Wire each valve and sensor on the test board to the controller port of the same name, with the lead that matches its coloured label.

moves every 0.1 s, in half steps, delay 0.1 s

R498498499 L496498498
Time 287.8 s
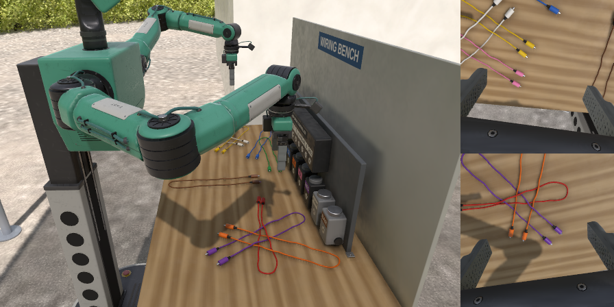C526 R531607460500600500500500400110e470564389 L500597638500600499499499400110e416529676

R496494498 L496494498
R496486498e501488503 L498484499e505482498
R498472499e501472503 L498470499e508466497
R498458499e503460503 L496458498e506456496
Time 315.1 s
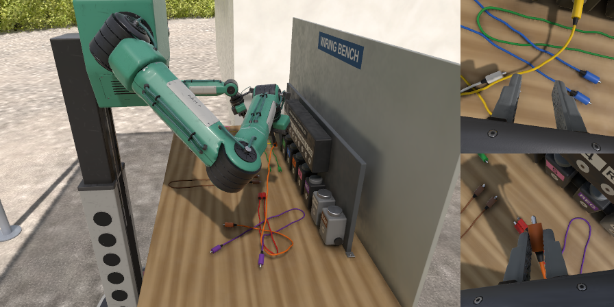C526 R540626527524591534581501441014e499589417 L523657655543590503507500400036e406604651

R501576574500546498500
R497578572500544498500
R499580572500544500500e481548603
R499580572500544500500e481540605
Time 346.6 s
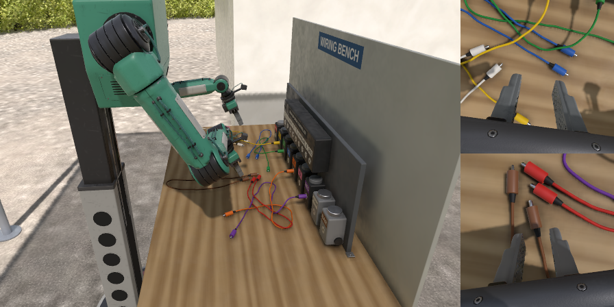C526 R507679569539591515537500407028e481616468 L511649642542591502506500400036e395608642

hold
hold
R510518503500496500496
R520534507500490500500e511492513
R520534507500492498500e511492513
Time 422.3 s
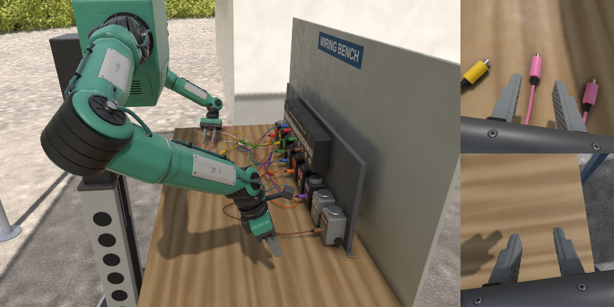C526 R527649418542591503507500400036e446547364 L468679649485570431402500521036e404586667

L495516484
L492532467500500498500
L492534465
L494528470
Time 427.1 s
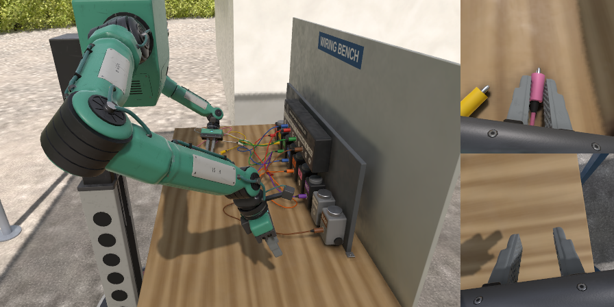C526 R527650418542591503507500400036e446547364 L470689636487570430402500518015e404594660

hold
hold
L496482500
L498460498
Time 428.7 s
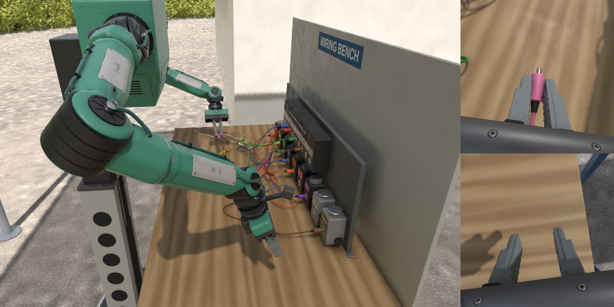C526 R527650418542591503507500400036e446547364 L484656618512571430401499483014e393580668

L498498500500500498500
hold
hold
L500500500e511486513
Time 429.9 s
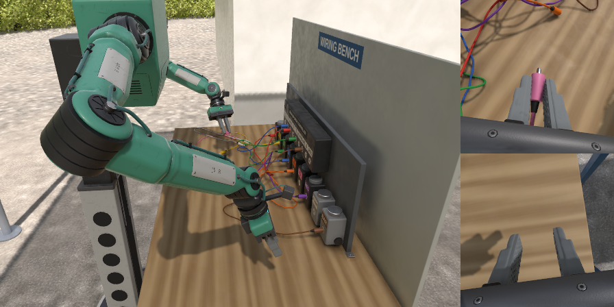C526 R526649418542591503507500400036e446547364 L496646602532572438411500454014e398574672

L544480405498450500500e478624406
L542490405500450500500e475646364
L540500404500450500500e477648330
L540508404502450498500e483630308
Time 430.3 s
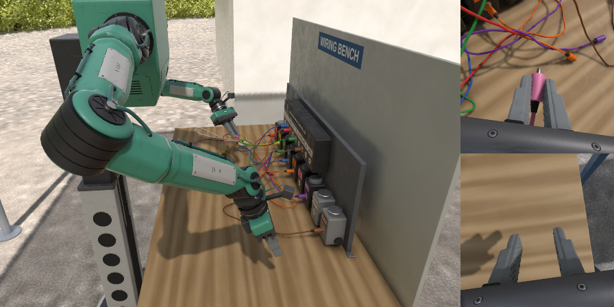C526 R527649418542591503507500400036e446547364 L506642581552571452433500426014e394598653

L540516406502452498500e490606293
L544520409502452500500e498580287
L548528417500454500500e508552296
L555538425500458500500
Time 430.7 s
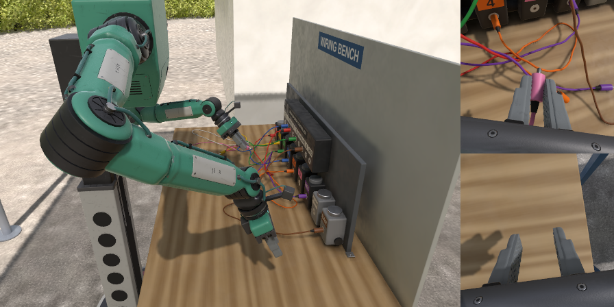C526 R527650417542591503507500400036e446547364 L515646561566571474464500407014e392622610

L562548438500462500500
L567554450502464498500
L571560461502468498500e559502400
L572564471500476500500e578510465
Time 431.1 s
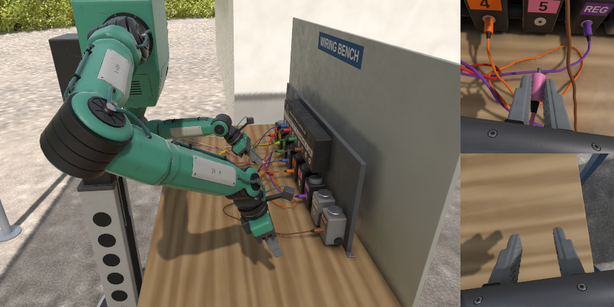C526 R527650417542591503507500400036e446547364 L530657547571571494492500400014e399626573

L569562485500482500500e582512497
L562554496500486500500e574508497
L558546500500490500500e573508511
L554542502e571506515
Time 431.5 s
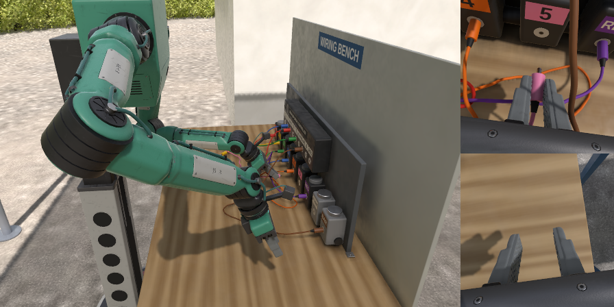C526 R527650418542591503507500400036e446547364 L545670543571571504506500400014e415628568

L552536503500498500500e562500506
L546530505
L532518504
L512508503
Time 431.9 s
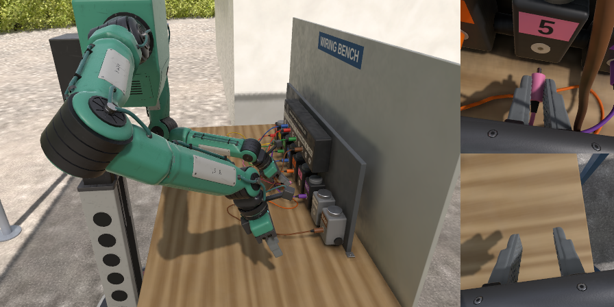C526 R527650418542591503507500400036e446547364 L556678544570571505507500400014e429628570

hold
hold
hold
hold
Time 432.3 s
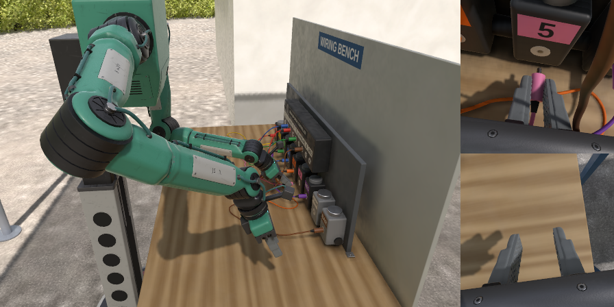C526 R526650418542591503507500400036e446547364 L557679544570571505507500400014e430628570

L512496505
L524492508
L524492508
L518496505
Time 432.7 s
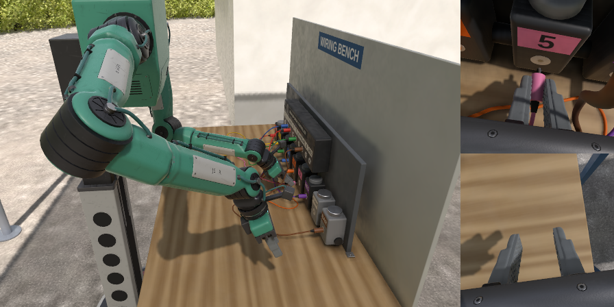C526 R527650418542591503507500400036e446547364 L560678545571571505507500400014e433628570

L514498503
L518496501
L528494504500500498500
L536494506
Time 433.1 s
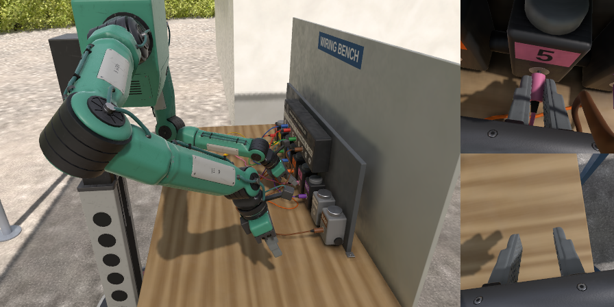C526 R526649417542591503507500400036e446547364 L563678545570571505507500400014e437627570

L532492506
hold
L524492506
L516494505
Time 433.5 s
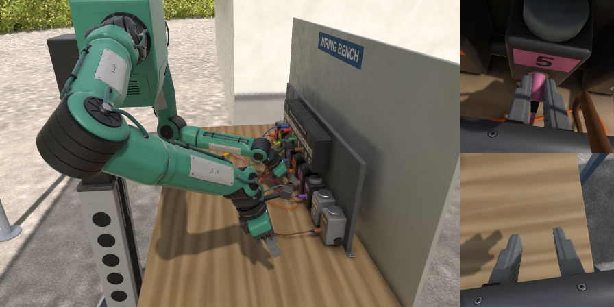C526 R526649417542591503507500400036e446547364 L564678545569572505507500400014e439627570

L506496504
L498496504
L496496504
hold
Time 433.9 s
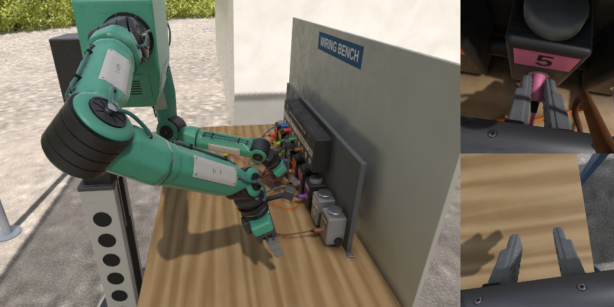C526 R527650418542591503507500400036e447547364 L564678545570571505507500400014e438627570

hold
L498496502500500498522
hold
hold
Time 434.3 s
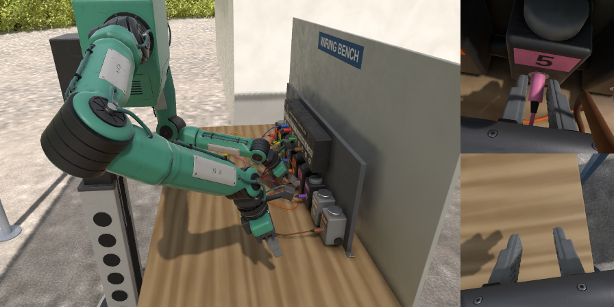C526 R527650418542591503507500400036e446547364 L564678545571570505507500400033e437627570

hold
L490492501
L468474500
L444454498
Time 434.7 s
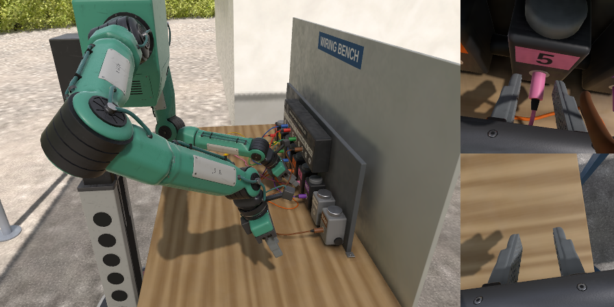C526 R527650418542591503507500400036e446547364 L563676545571570505507500400036e436627570

L424436495
L416428494e426502499
L418424497e430500499
L428418497500500500470e440496494
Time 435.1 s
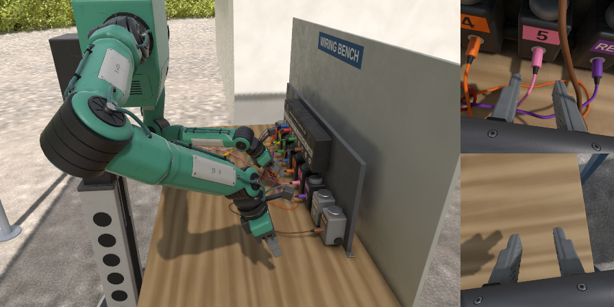C526 R526650418542591503507500400036e446547364 L546663543571570505507500400036e421628570

L450406499e465494488
L470396500500502500500e491496489
L482392501500512502500
L488406501500528504500
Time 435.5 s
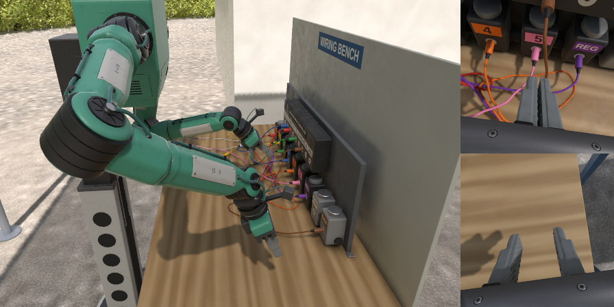C526 R527650417542591503507500400036e446547364 L537642543571571503505500400002e412627569

L484446505501548508500
L478486507503562510500
L475506508503568510500
L475514508503568510500
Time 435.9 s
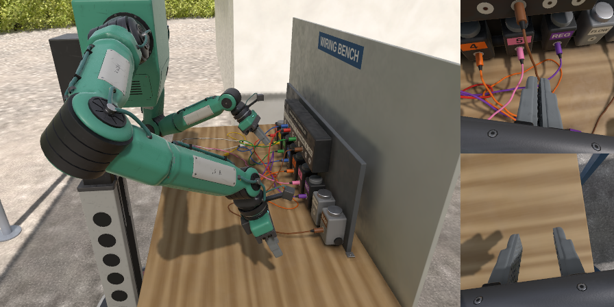C526 R527650418542591503507500400036e446547364 L533632543563575479468501405002e418629582

L476516506503568510500
L476514504505570508500
L476514504508568507500
L476516506508568507500
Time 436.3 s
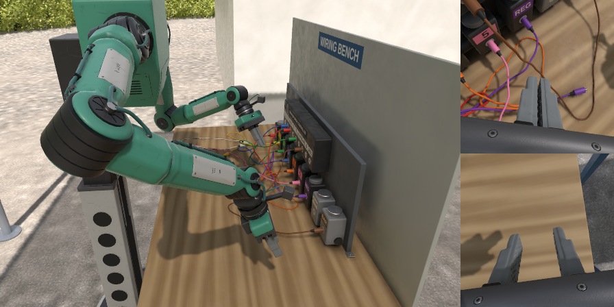C526 R527650418542591503507500400036e446547364 L528636544541580455425501434002e428628606

L475516508508568507500
L475514508510568507500e563474550
L477514509510568505500e562476536
L476514506510568503500
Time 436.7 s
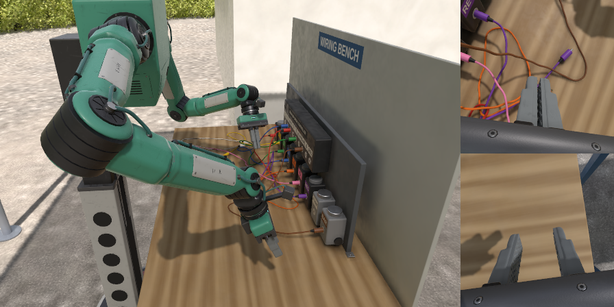C526 R527650418542591503507500400036e446547364 L523639545512584448402501479002e440622621

L476514506510568501500
L476520506510568499500
L476532506510568499500
L476550506508562499500
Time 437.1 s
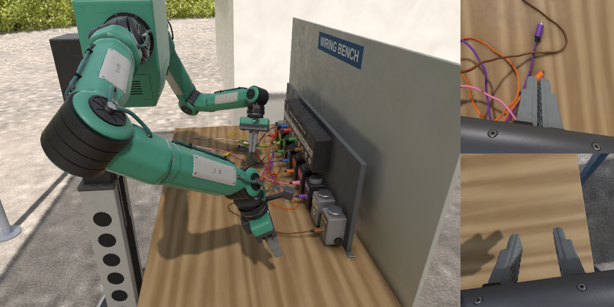C526 R527650418542591503507500400036e446547364 L518644545487588455405501530002e453616627

L480576507506552496500e518496493
L485598507504538496500e505504486
L490604503502522498500e497508482
L494596504502510498500e495510482
